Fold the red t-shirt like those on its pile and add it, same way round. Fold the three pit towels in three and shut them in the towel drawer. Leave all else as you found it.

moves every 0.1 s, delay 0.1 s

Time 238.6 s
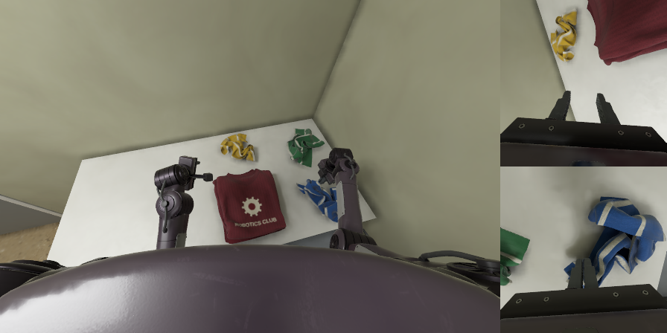C558 R590691346500600499526499404003e567621260 L445647337499578562483561423045e454623215 E500557

Re509497504
Re510497505
Re511496506
Re511495507
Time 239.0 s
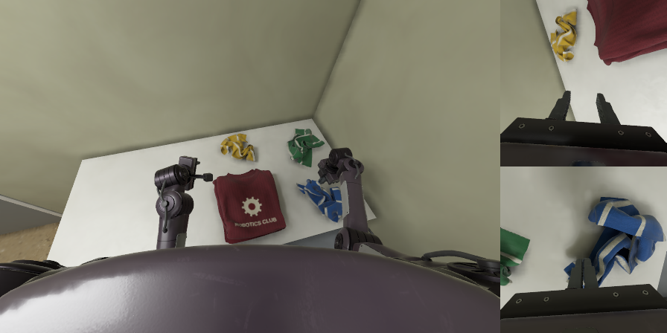C558 R590691346501600500526499404003e571620261 L445647336499578562483561423045e454623215 E500557

R499498499500500501500e512494507
Re513493508
Re514492508
Re514492508
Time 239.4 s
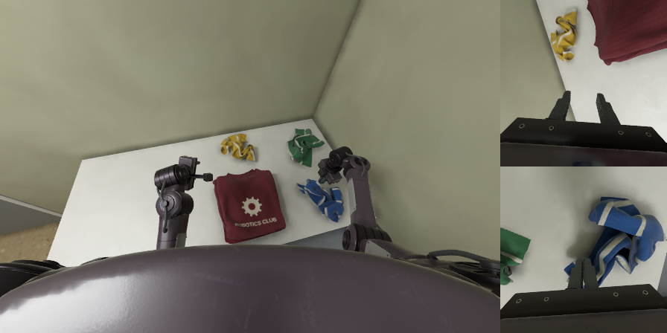C558 R590691346500600500526500404003e577618263 L445647337499578562483561423045e454623215 E500557

Re515491509
Re516490509
Re516489509
R499499499e516488509
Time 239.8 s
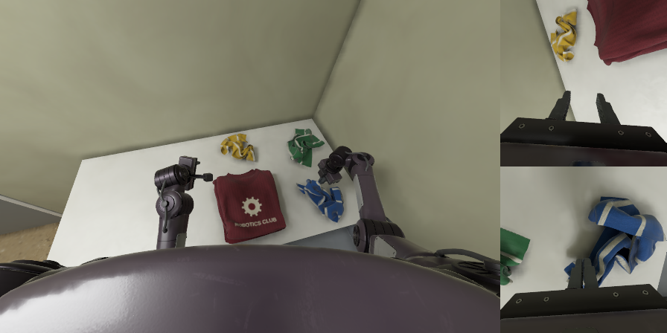C558 R590691346500600500526500404003e581615266 L445647336499578562483561423045e454623214 E500557

Re516487510
Re515487509
Re514487509
Re513487509
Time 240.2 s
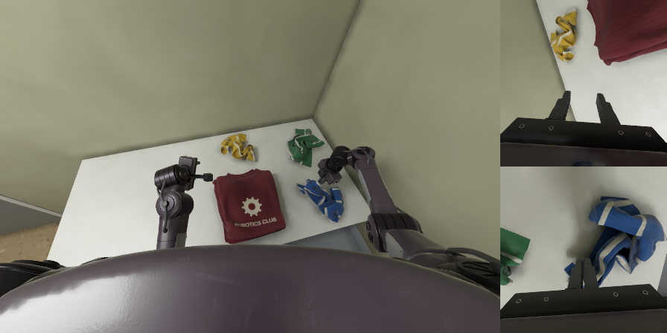C558 R590691346500600500526500404003e590609270 L445647336499578562483561423045e454623214 E500557

Re512486509
Re512485509
Re511486509
Re509486509
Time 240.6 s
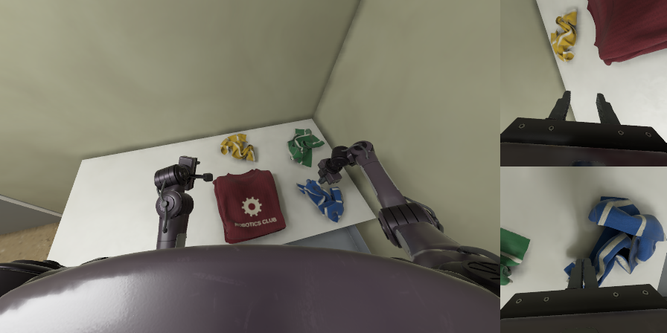C558 R590691346500600500526500404003e596603273 L445647336499578562483561423045e454623214 E500557

Re508485509
Re507485509
Re507486509
Re505486510
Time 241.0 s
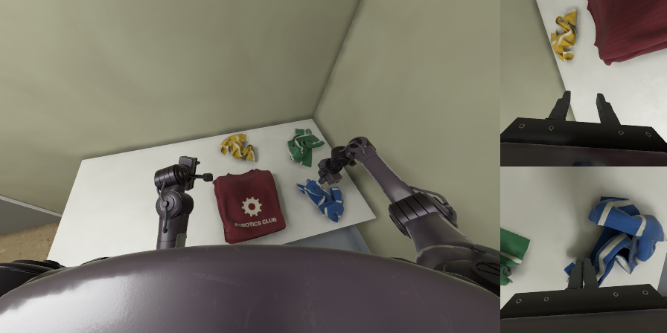C558 R590691346500600500526500404003e600597276 L445647336499578562483561423045e454623214 E500557

Re504486510
R499493499502501500500e508486505
R498481501506502500500e517489492
R497471503509502501500
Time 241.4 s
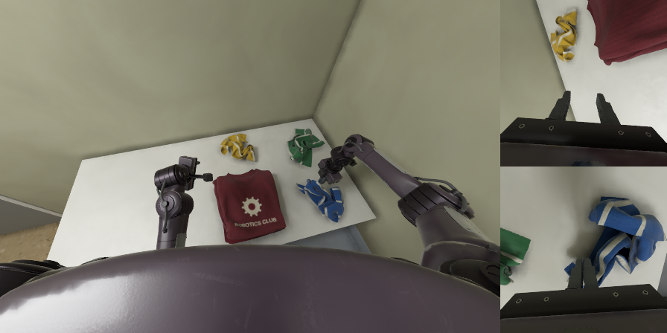C558 R590691346500600501526501403003e602592278 L445647336499578562483561423045e454623214 E500557

R496467503510503501500
R496466504510503501500
R496467505510503501500
R497467506510503501500
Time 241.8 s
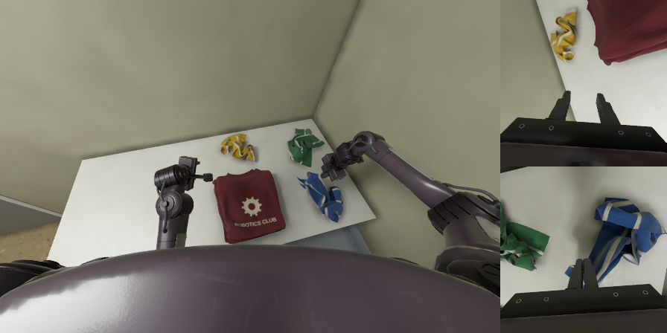C558 R588675348499599517521517404003e614586268 L445647336499578562483561423045e454623215 E500557

R497467505510503501500
R497466504510503502500
R497467503510503501500
R497466504511503501500
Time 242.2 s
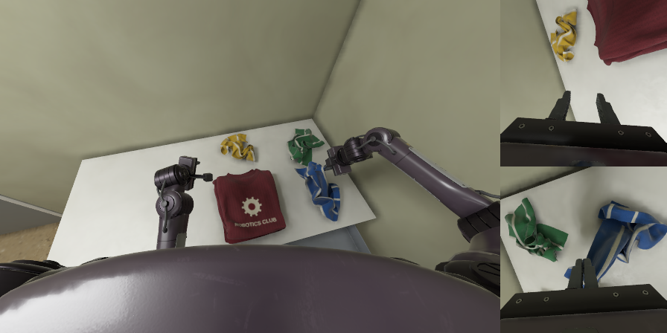C558 R588663350498595530516530406003e619582262 L445647336499578562483561423045e454623214 E500557

R496466505510503501500
R496466505510503501500
R496466505510503501500
R496467504510503501500
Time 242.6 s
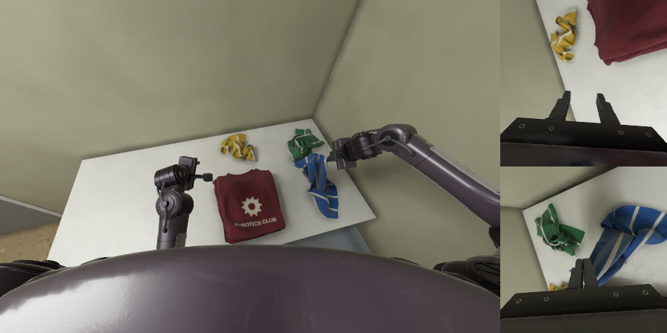C558 R586646353499589546511546412003e625575256 L445647337499578562483561423045e454623215 E500557

R495467504510502501500
R494467504509501501500
R493466504509500500500
R493466504509500500500
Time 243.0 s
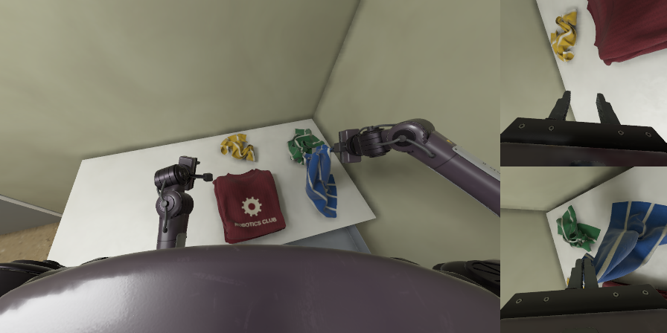C558 R585634355499582557508557418003e627570253 L445647337499578562483561423045e454623215 E500557

R493466504509501501500
R493466504509501501500
R493466504509500501500
R494466504509501501500
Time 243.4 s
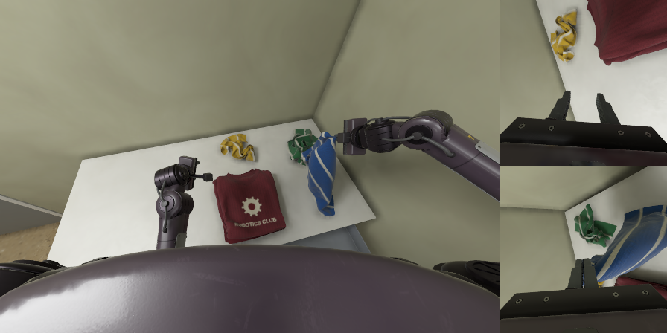C558 R582617358499572569507569428003e629564249 L445647337499578562483561423045e454623215 E500557

R494466504509501501500
R493466503509501500500
R492466503509500500500
R493465504509500501500
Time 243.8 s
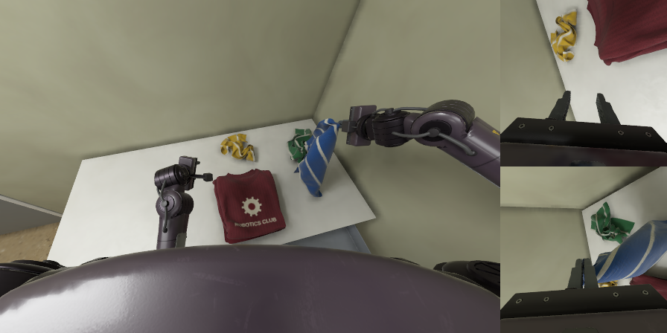C558 R579604360499564577505577436003e630562248 L445647337499578562483561423045e454623215 E500557

R494466504509501501500
R494466502509501500500
R493466501507500500500
R493466500506500501500
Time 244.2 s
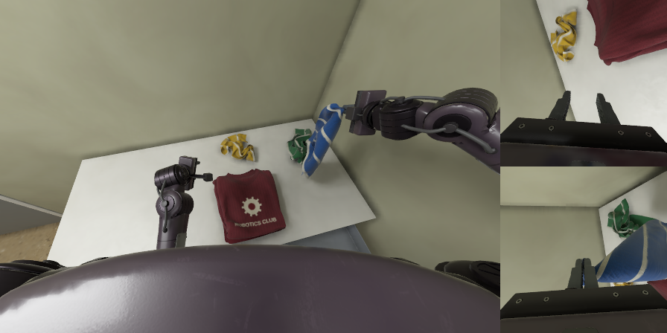C558 R577590361499553585504585447003e630560247 L445647337499578562483561423045e454623215 E500557

R492467500506501501500
R493466500506501501500
R493466500505500500500
R492466499505500500500e496502514
